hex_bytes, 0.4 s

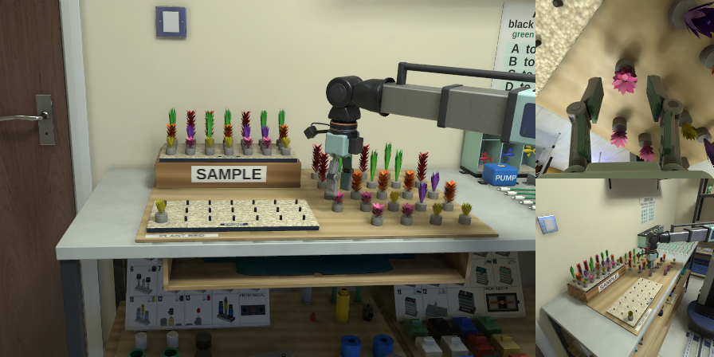R 182 377 1194, 0 100 0, 62 0 78, 49. Base. Camera 445, 1 29 96, 100 -3 0

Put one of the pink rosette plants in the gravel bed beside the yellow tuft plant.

7FF8019548008008007D8800800800
